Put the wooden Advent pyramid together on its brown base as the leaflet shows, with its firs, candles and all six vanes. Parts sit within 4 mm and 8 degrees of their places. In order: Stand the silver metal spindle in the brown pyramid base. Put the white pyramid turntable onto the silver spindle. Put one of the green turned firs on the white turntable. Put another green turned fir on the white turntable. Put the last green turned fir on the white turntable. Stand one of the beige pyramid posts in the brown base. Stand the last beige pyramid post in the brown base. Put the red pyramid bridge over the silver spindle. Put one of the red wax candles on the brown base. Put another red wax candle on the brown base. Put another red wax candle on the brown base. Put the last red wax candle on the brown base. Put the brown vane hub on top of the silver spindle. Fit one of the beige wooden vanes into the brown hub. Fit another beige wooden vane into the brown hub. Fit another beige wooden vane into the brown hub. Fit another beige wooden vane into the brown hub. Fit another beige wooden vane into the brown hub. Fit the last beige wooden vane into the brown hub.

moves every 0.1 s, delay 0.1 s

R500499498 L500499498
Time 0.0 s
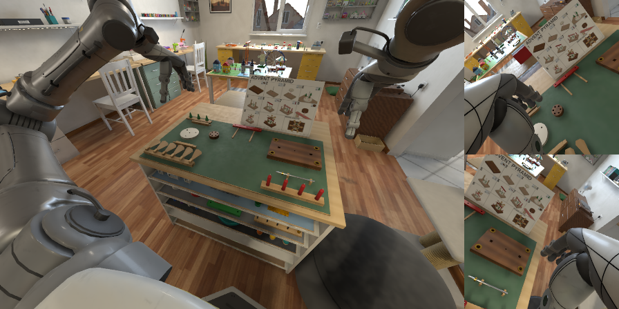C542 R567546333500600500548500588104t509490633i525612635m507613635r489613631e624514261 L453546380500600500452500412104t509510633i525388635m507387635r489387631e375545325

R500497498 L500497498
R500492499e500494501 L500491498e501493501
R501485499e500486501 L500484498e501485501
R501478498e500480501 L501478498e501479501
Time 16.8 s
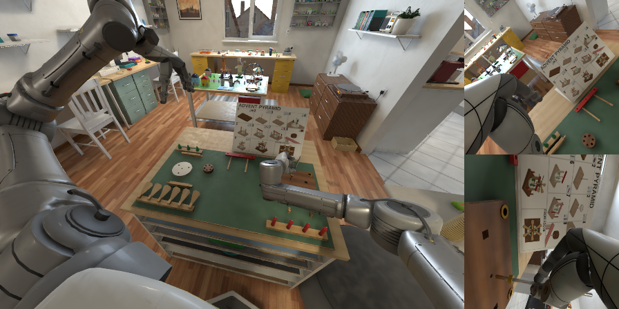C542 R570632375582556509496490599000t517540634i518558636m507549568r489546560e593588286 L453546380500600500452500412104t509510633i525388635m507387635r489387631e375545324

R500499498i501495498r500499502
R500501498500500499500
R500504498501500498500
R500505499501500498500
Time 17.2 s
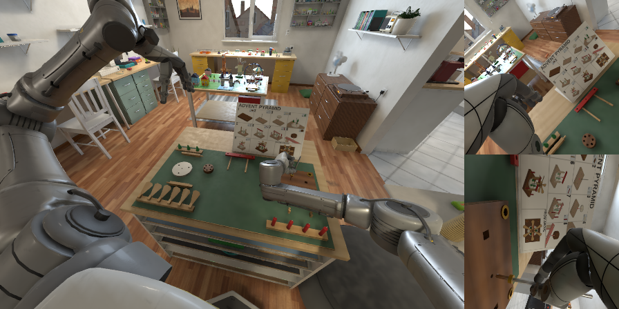C542 R570632374583556509496490599000t517540634i518557636m507548571r489545563e593588286 L453546380500600500452500412104t509510633i525388635m507387635r489387631e375545324

hold
R501501498
R501502498
R501503498
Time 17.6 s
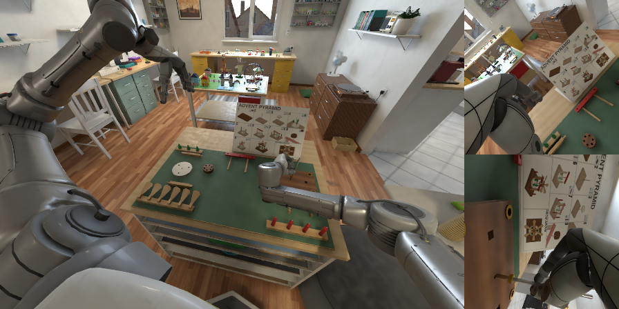C542 R570634374584554509496490599000t517540634i518558636m507548571r489545564e592589285 L453546380500600500452500412104t509510633i525388635m507387635r489387631e375545324

R500503499
R500502499m500500501
Rt500504499i501495499
Rt500505498i501494498m500500499r500500499
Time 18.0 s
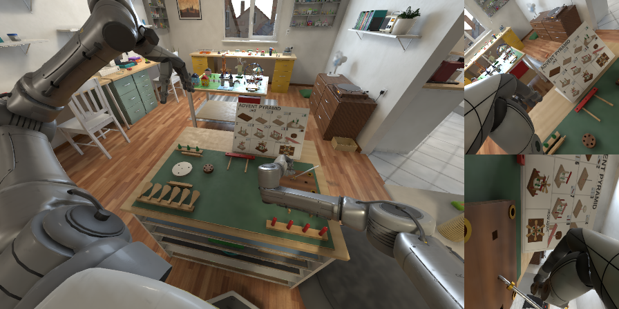C542 R570636374584554509496490599000t517542634i518555635m507548571r489545564e592590285 L453546380500600500453500412104t509510633i525388635m507387635r489387631e375545324

Rt500506498i501493497r500501498
Rt500508498i501492497m500501497
Rt500509497i501491497r500501498
Rt501509497m500501498
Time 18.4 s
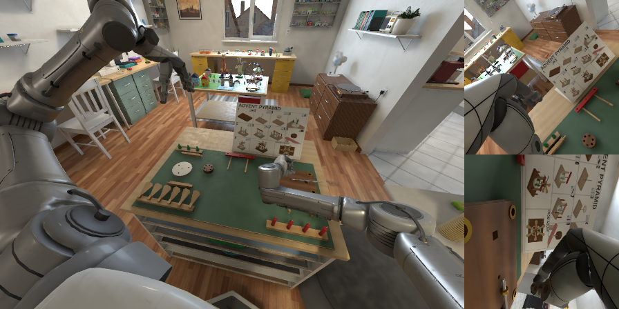C542 R570636374584554509496490599000t517542634i518554635m507548570r489546562e592590285 L453546380500600500452500412104t509510633i525388635m507387635r489387631e375545324

Rt500502499i500498499
Rt500499500i500503501m500500499
Rt498488503i499517504m500499501
Rt495472504i497534504m500499505r500499503
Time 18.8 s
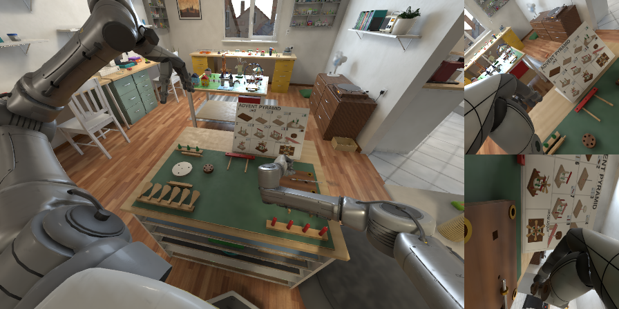C542 R570636374584554509496490599000t517541634i518556636m507549568r489546561e592590285 L453546380500600500452500412104t509510633i525388635m507387635r489387631e375545324

Rt493455500i499547499m500499509r500499506
Rt494463497m500499506r500500507
Rt496475495m500500503r500499506
Ri500515496m500500504r500499505
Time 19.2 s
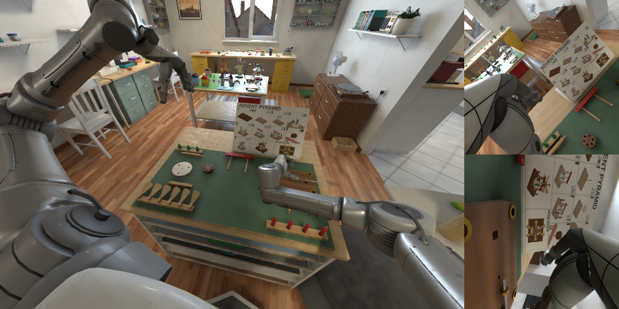C542 R570636374584554509496490599060t510497635i517600638m507547576r489545567e592590285 L453546380500600500452500412104t509510633i525388635m507387635r489387631e375545324

Rr500498503
Rt500500501i500507498
R500494499t501506501i500500499
R501486499t502510501i500495500
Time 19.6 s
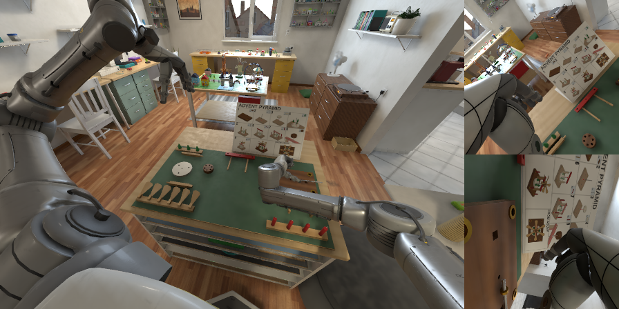C542 R570635374584554509496490599070t509491633i517606636m507547580r489543571e592590285 L453546380500600500452500412104t509510633i525388635m507387635r489387631e375545324

R506482498500501506500t502510501i500494500
R513481497500501515500i500496498e523490493
R518487496499501524500t501504499e531493486
R521496496499502530500t501507499i499500498e533501478
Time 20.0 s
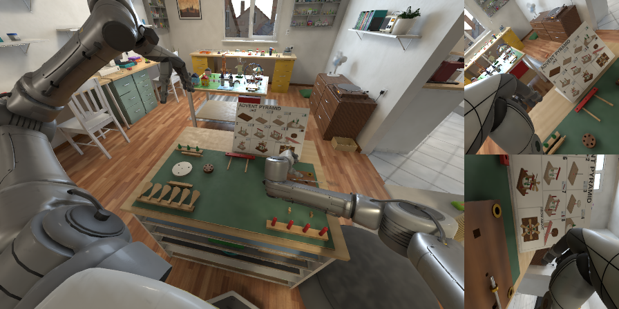C542 R573629374575566509498489599055t510501634i517597637m507547580r489543571e597587284 L453546380500600500452500412104t509510633i525388635m507387635r489387631e375545324

R522503497499502532500t502509496i500497499e530507475
R521507497499502532500t503510492i500493496e528509473
R520509497499501533500t503510490i500490493e526510472
R520510497500501533500t503510492i500490490e523510472
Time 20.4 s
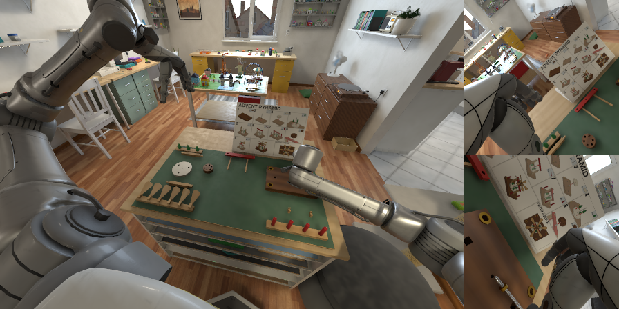C542 R580632373537593505505492600040t513513628i517592633m507547580r489543571e610588274 L453546380500600500452500412104t509510633i525388635m507387635r489387631e375545324

R520511496500502533500t502510496i500491492
R519513496499502532500t502508498i501491495
R519515497499502532500i501490498
R517516498500502531500i501490500
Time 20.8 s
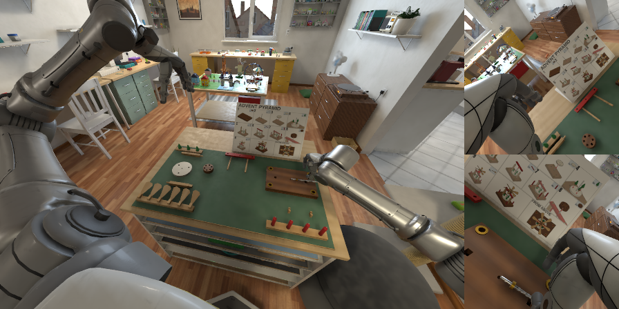C541 R586638372491599504510497599022t515525622i517579624m507547580r489543571e619593262 L453546380500600500452500412104t509510633i525388635m507387635r489387631e375545324

R513517497500501523500t500502500i501490500
R507517497500501512500t500503500i500495500
R503512498500501505500t501506500i501496500
R501507499t500504500i500498500
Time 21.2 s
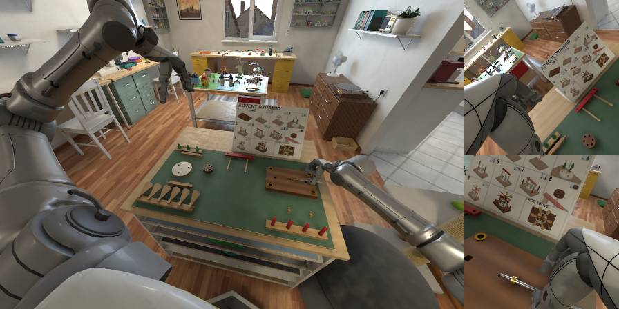C542 R589645371464593504513500599015t516527622i518569624m507547580r489543571e621596256 L453546380500600500452500412104t509510633i525388635m507387635r489387631e374545324

R500502499t501504500
Rt500501500
Rt500503500i501496499
Rt500501500i500499500
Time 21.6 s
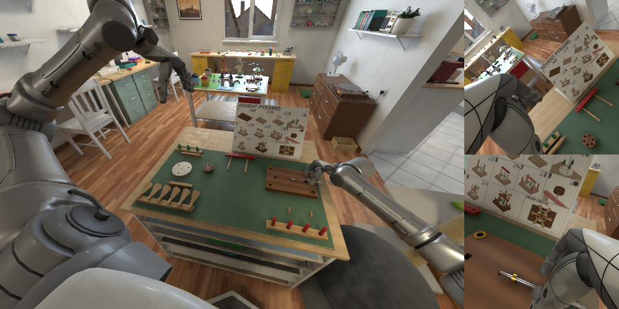C542 R589646371463593504513501599010t517532622i518567624m507547580r489543571e620598256 L453546380500600500453500412104t509510633i525388635m507387635r489387631e375545324

Ri500499500
R500503499501499500500t500502500i499501500
R500510500i500501500
R500514499501499501500
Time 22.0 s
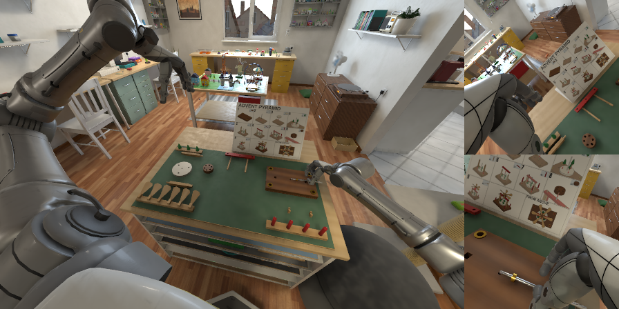C542 R589647372463593505512500599007t517534622i518566624m507547580r489543571e620598256 L453546380500600500452500412104t509510633i525388635m507387635r489387631e375545324

R500513499
R501509498
R500505498
R500502499
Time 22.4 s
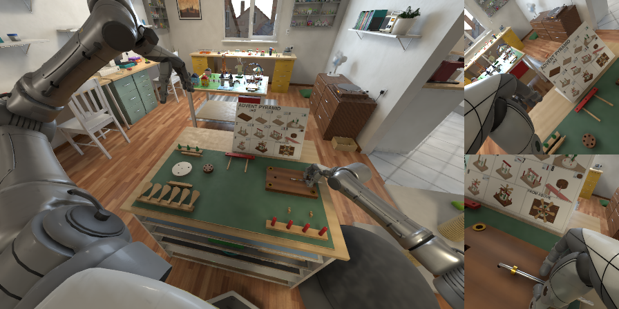C542 R589652372462592505512499599006t517535622i519567624m507547580r489543571e619600256 L453546380500600500453500412104t509510633i525388635m507387635r489387631e375545324

hold
hold
Rt500501500i500499500
Rt500504501i500496501
hold
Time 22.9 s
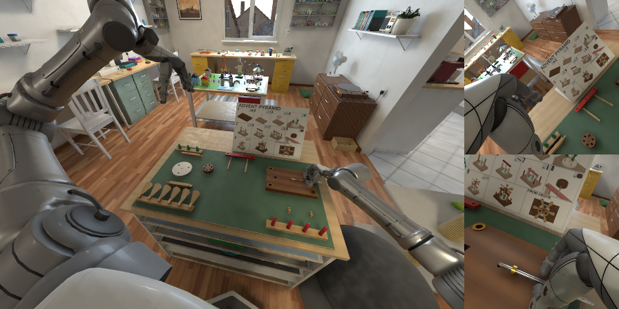C541 R589652372462592505512499599005t517535622i519566623m507547580r489543571e618600256 L453546380500600500452500412104t509510633i525388635m507387635r489387631e375545324

Rt500504500i500496500
Rt501505500i501495500
Rt501506500
Ri500496500
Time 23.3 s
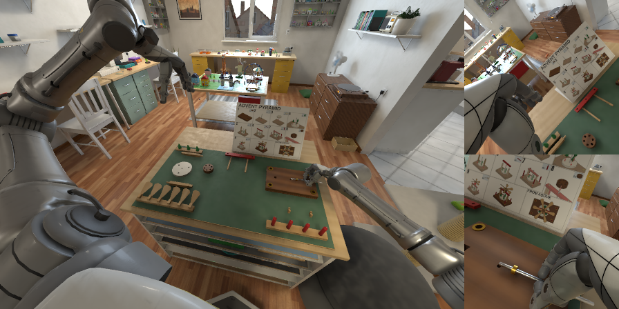C542 R589652372462592505512499599000t518541622i519561623m507547580r489543571e618600256 L453546380500600500452500412104t509510633i525388635m507387635r489387631e375545324

Rt500501500i500499500
Rt500503498i500497498m500500499r500500499
Rt501504498i501495498m500500496r500500497
Rt501505498
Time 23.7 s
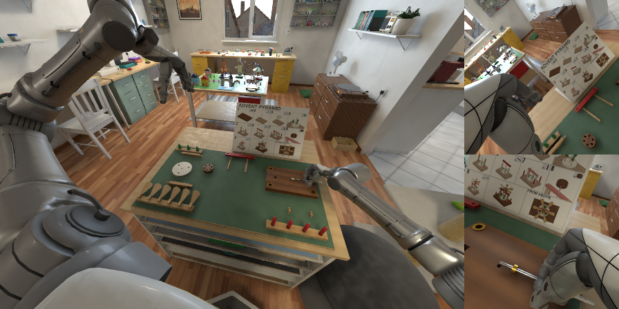C541 R589652372462592505512499599000t518542622i519560623m507547579r489543571e618600256 L453546380500600500452500412104t509510633i525388635m507387635r489387631e375545324

Rt500505498m500500497r500500497
R500498498t500505498m500500497r500500497
R500493498t500505498m500500497r500500497
R500488499t500504499m500500497r500500497
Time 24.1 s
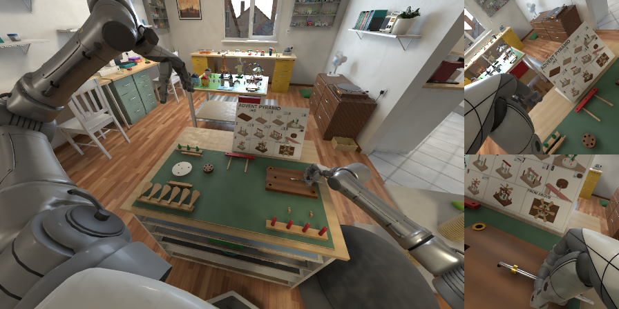C542 R589652372462592505512499599000t518543622i520559624m507547575r489543566e618600256 L453546380500600500452500412104t509510633i525388635m507387635r489387631e375545324

R500484499t500502499i500498499m500500497r500501498
R500485498t500502499m500500499
R500491498r500501500
R500496499m500500501
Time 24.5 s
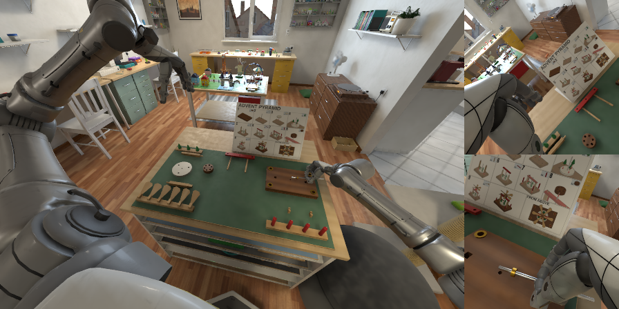C542 R589647372462592505512499599000t518543622i519558623m507547572r489544564e620598256 L453546380500600500453500412104t509510633i525388635m507387635r489387631e375545324

hold
hold
R499495498502498498500
R498490498505495496500
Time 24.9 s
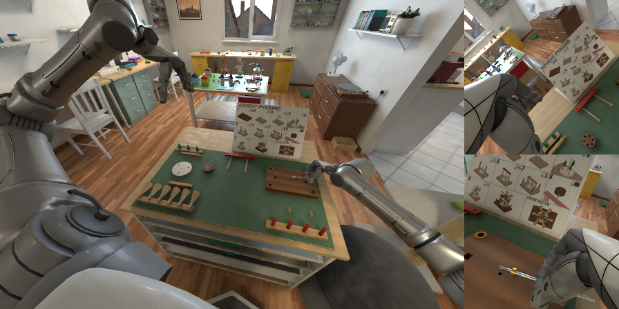C542 R589646372462592505511499599000t518543622i519558623m507547572r489545564e620598256 L453546380500600500453500412104t509510633i525388635m507387635r489387631e375545324

R496488498510490493500
R493488498514485489500e507496495
R493490497517482487500
R493490498518480486500
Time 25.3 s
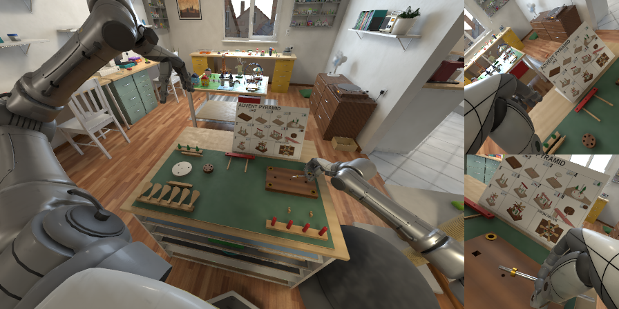C542 R587641372474595515493483598000t518543622i519558623m507547572r489545564e622597254 L453546380500600500452500412104t509510633i525388635m507387635r489387631e375545324

R492491497518480486500
R492491497518480486500t500503499m500500501r500500501
R492492497518480486500t500504499i501497499
R493492497518480486500t500504499m500500499r500500499
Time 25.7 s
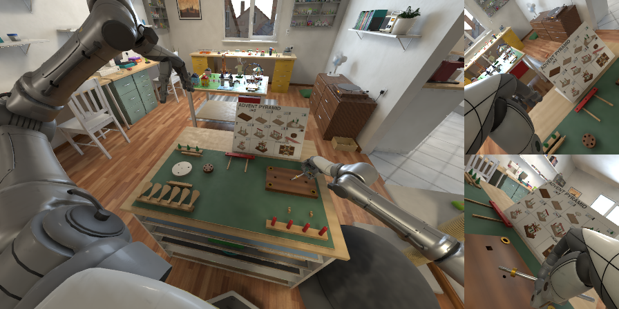C542 R585638372487593534459464584000t518543622i519558623m507547573r489545565e626595250 L453546380500600500452500412104t509510633i525388635m507387635r489387631e375545324

R493492497518480486500t500505498i501496498r500501498
R492492497518480486500t500505498i500495497m500501498
R491493497518479487500t500505498m500501498r500501498
R491494498518480487500t500505499
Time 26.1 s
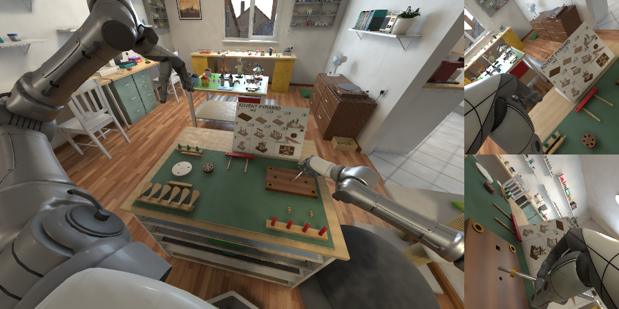C541 R581635373493583556429457555000t518543622i519558623m507548571r489546563e630587250 L453546380500600500452500412104t509510633i525388635m507387635r489387631e375545324

R495493498518481486500e499427533
R495492497517481485500t500505498i501495498e493443528
R493493496517480485500t500504498i501496498
R492495497517480486500t500505498i501495498
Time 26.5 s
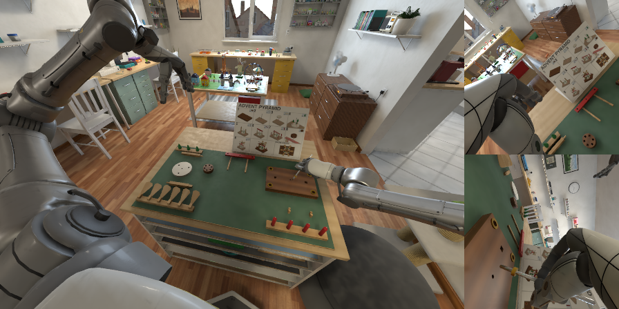C542 R578632373491567574409465521000t518543623i519558623m507548570r489546562e632562260 L453547380500600500453500412104t509510633i525388635m507387635r489387631e375545324

R492496498517479486500t500505498
R491497499517479486500t500505498
R490499500517480486500t500505498
R490503500516483487500
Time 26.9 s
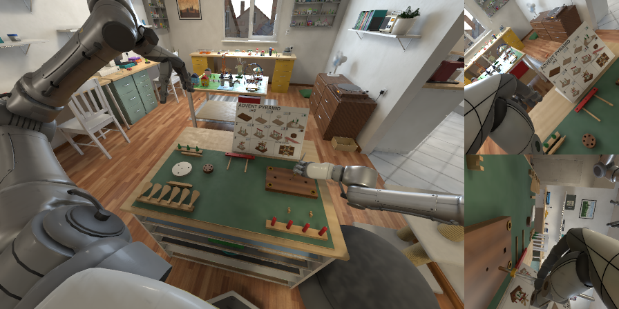C542 R574630373480549585402485485000t518543623i520558624m507548570r489546562e628557266 L453546380500600500453500412104t509510633i525388635m507387635r489387631e374545324

R494507499510489492500t500505498e490506512
R498510499504495497500t500505498e491506510
R500507499t500504498i501496498
R500503499t499503499i500497499m500499501r500500501
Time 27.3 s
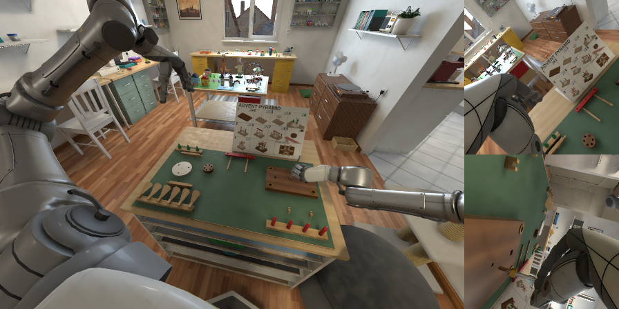C542 R572632374472541587405498470000t518543623i520558624m507548570r489546562e625558270 L453546380500600500453500412104t509510633i525388635m507387635r489387631e375545324

R500501499t499503499m500499502r500499502
Rt499503499
Rt500503498i501497498m499500502r500499502
Rt500503498
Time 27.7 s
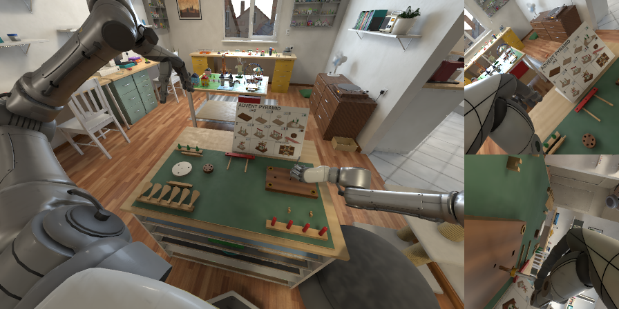C542 R572633374472541587404498471000t518543623i519558624m507547572r489545564e624559270 L453546380500600500453500412104t509510633i525388635m507387635r489387631e375545324

Rt499503498
R501501498499500499500t499503499m500500501
R501503498499500498500
R500502499
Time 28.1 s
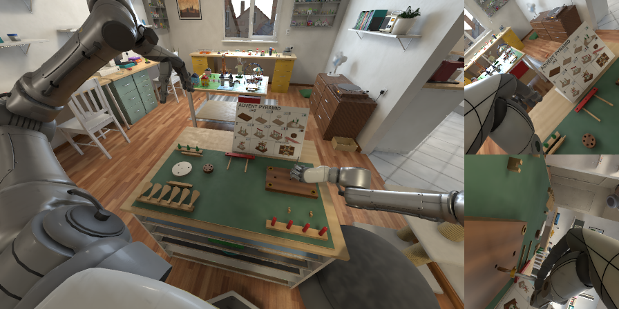C542 R572634374473542586404498471000t518543622i520558623m507547573r489545565e624559270 L453546380500600500453500412104t509510633i525388635m507387635r489387631e375545324

R500501499
R500502498
R501503498
R501503499
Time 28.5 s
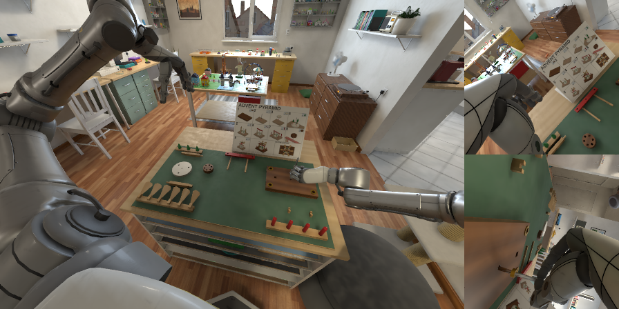C542 R572635374473542586404499471000t518543623i520558623m507547573r489545565e624559271 L453546380500600500453500412104t509510633i525388635m507387635r489387631e375545324

hold
R500501498t499503499
Rt499503499
Rt499503499
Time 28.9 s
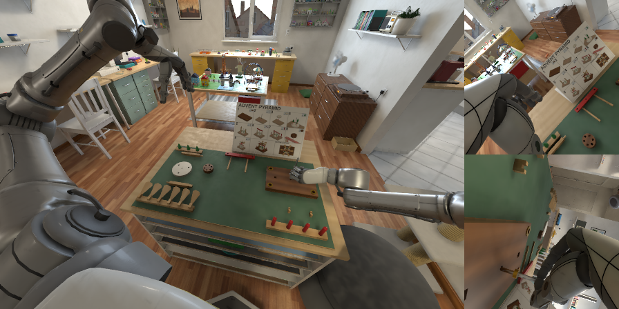C542 R572636374473542586404499471000t518543623i520558623m507547573r489545565e624560271 L453546380500600500452500412104t509510633i525388635m507387635r489387631e375545324

Rt499503499
Rt499503499
R500497499t499503499
R500494499t499503499
R500494499500500501500t499503499
R501497498500500502500t499503499
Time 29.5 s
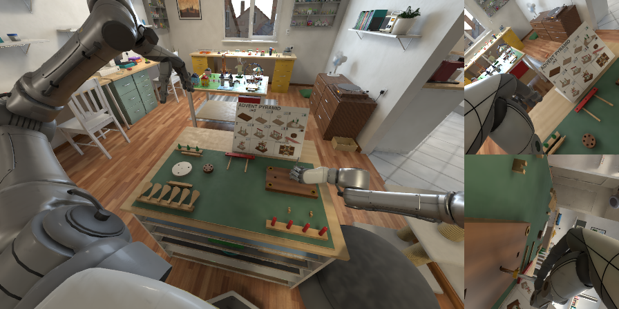C542 R572635374473543586404499471000t518543623i520558623m507547573r489545565e624559270 L453546380500600500452500412104t509510633i525388635m507387635r489387631e375545324

R500499498500500503500t499503499
Rt499503499
R500499499t499503499
R501499499500500501500t499503499
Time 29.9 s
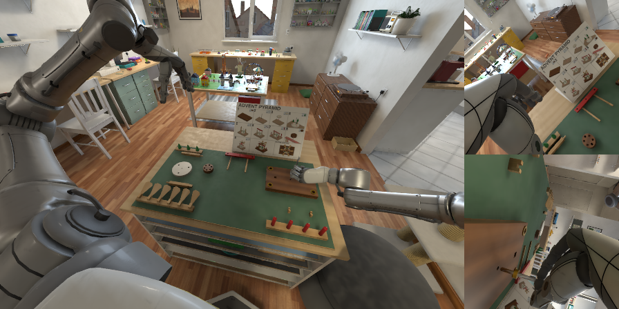C542 R572635374472542586404496471000t518543623i520558623m507547573r489545565e624560270 L453546380500600500452500412104t509510633i525388635m507387635r489387631e375545324

Rt499503499
Rt499503498
Rt499503498
R500500498501501499500t499503499
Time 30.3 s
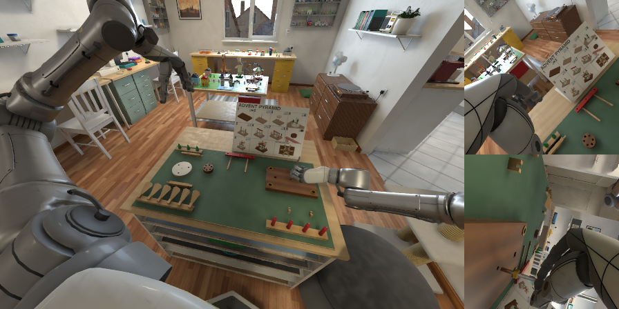C542 R572635374471542586405495471000t518543623i520558623m507547573r489545565e624560270 L453546380500600500453500412104t509510633i525388635m507387635r489387631e375545324

R499501499t499503499
R500501499t499503499
R500501499t499503499
R500502498t499503499
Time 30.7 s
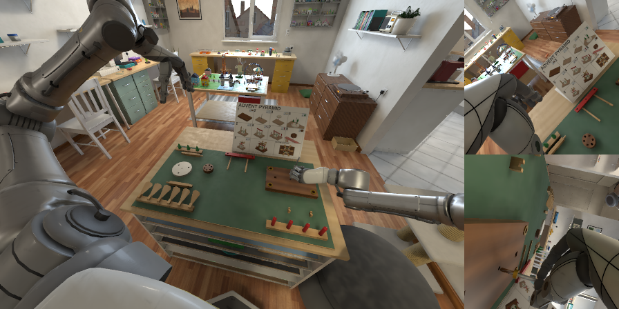C542 R572635374472541587404496471000t518543623i520558623m507547573r489545565e624561270 L453546380500600500452500412104t509510633i525388635m507387635r489387631e375545324

R500503498t499503499
R500502499t499503499
R500501499t499503499
Rt499503499
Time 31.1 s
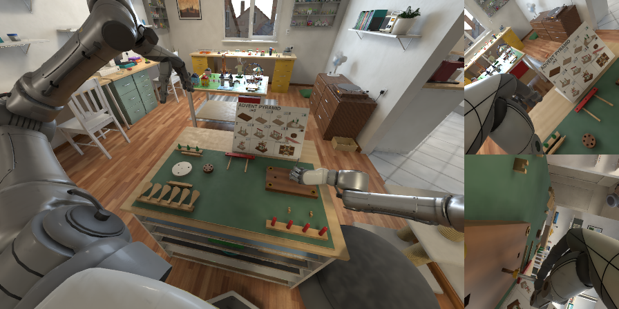C542 R572637374472541587404496471000t518543623i520558623m507547573r489545565e624562270 L453546380500600500453500412104t509510633i525388635m507387635r489387631e375545324

Rt499503498
Rt499503498
Rt499503499
R501500498499500500500t499504499i500498499
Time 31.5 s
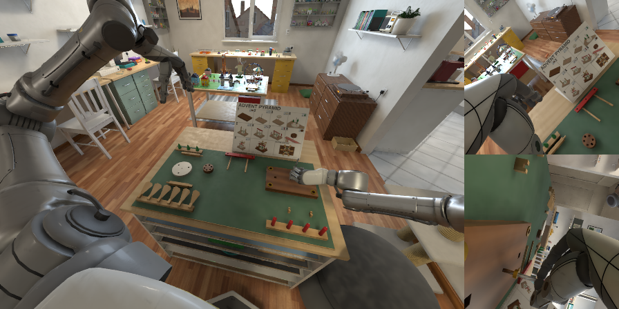C542 R572637374472541587404496471000t518543622i520558623m507547573r489545565e624562270 L453546380500600500452500412104t509510633i525388635m507387635r489387631e375545324

R501502498
R500505499
R500507499t499503499i500497499
R500507498t499503499
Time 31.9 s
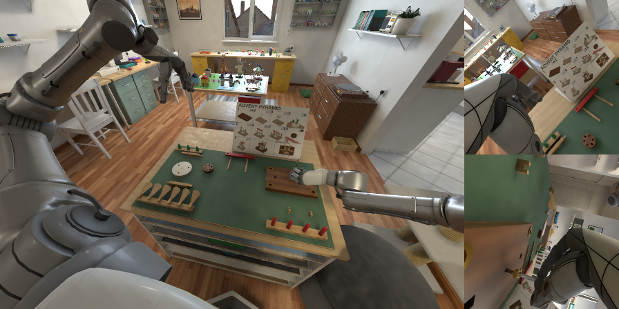C542 R572639374473542586404496471000t518543623i520559624m507547573r489545565e623563271 L453546380500600500453500412104t509510633i525388635m507387635r489387631e375545324

R500504498t499503499
Rt499503499
Rt499503499
Rt499503499
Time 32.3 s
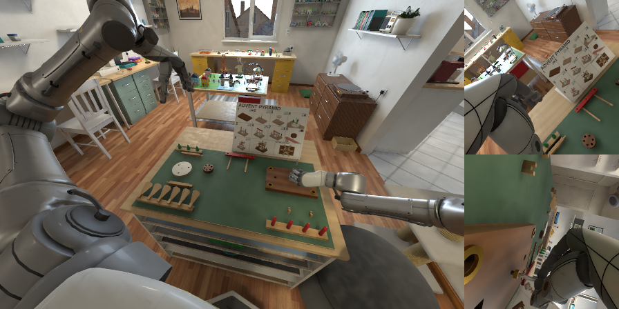C542 R572641374472542586404496471000t518543623i519559624m507547573r489545565e623565271 L453546380500600500452500412104t509510633i525388635m507387635r489387631e375545324

Rt499503499
Rt499503499 Lr500502500
Rt499503499 Lr499521500
Rt499503498 Li501500500r499555485
Rt499503498 Lr500563458
Rt499503499 Lr501544444
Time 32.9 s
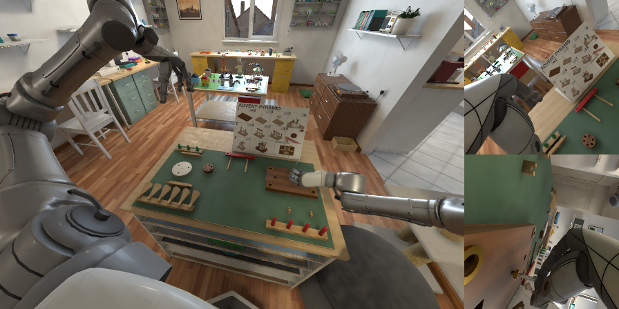C542 R572641374472542586404496471000t518543623i519559624m507547573r489545565e623565271 L453546380500600500453500412104t509510633i525388635m507387635r487428625e375545324

Rt499503499 Lr502515458
Rt499503499 Lr501502481
Rt499503499 Lr501500494
Rt499502499 L499500499r500500498
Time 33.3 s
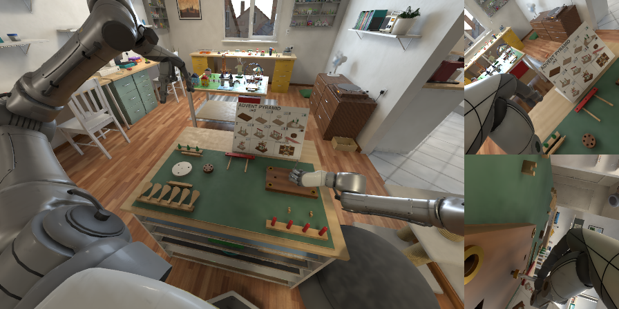C542 R572641374472542586404496471000t518543623i519559624m507547573r489545565e623565271 L453546380500600500453500412104t509510633i526388635m507387635r489457573e375545324

Rt500501500i500499500 L495504502499501499500
Rt500499500i500501500 L491510505497502498500
L487523508494505497500
Rt500499500i500501500 L485534510491507495500
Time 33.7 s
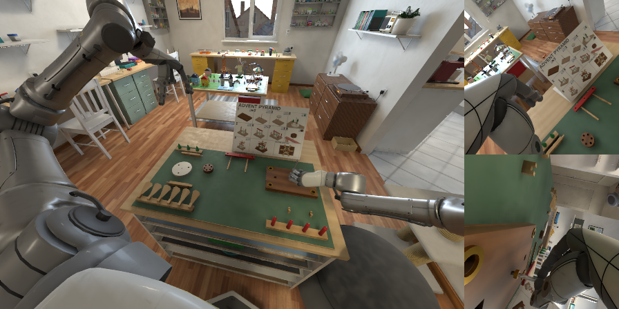C541 R572641374472542586404496471000t518543623i519559624m507547573r489545565e623565271 L450550382502600497450498413104t509510633i526388635m507387635r489457572e374548324

Rt499496500i499503500m500500502r500499502 L485539510489509492500
Rt499493500i499507500r500499504 L487540509487510491500
Rt499493500i499507500m500501504r500499505 L487542509487509490500
R501498497m500500502r500500504 L487545509488507488500
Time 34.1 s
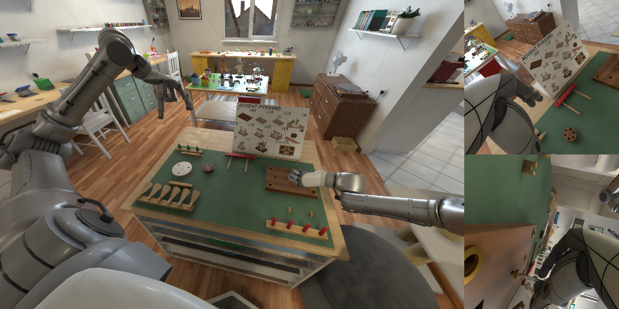C542 R572641374473542586404496471002t518538623i519564624m507547575r489544568e623565271 L444567386512597478438490422104t509510633i526388635m507387635r489457572e374563323

R502496492m500500502 L487548508489504486500
R505492485499501500500m500500502 L487550508491502485500
R510486475495505502500m500500502r500500501e518481481 L487553507492499484500
R515480467491510504500m500500502 L487554506493497485500
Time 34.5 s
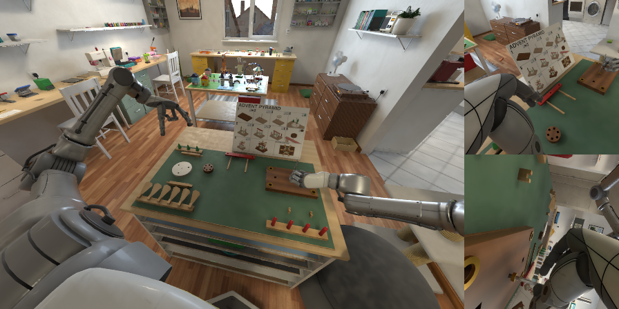C542 R573639370474544586404496473006t517535623i518567624m507547578r489544571e625563268 L439588390531587462432493427104t509510633i526388635m507387635r489457572e375580319

R517476466486516506500m500500502 L487555506494494486500
R517474470482520508500 L487554506495491487500
R517473473480521509500 L487555505497488489500
R517473475480521508500 L488555505499485491500
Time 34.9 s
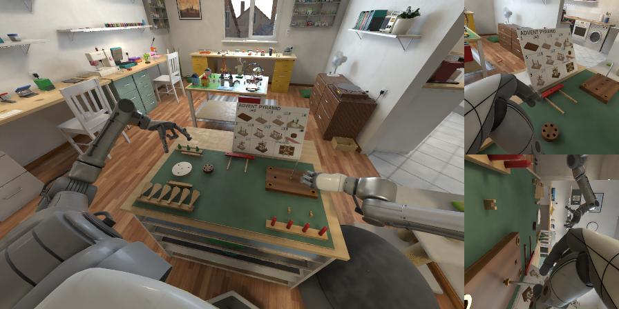C541 R581630357490560579401483501006t517535623i518567624m507547580r489544571e637554252 L434611393553574459439500421104t509510633i526388635m507387635r489457572e378597313

R517472476480521508500 L489553504500483494500e510536475
R518472476480522508500 L490552504500482497500e511533475
R519472477480522508500 L491550504500484500500
R520473478480522508500 L492547503501487501500
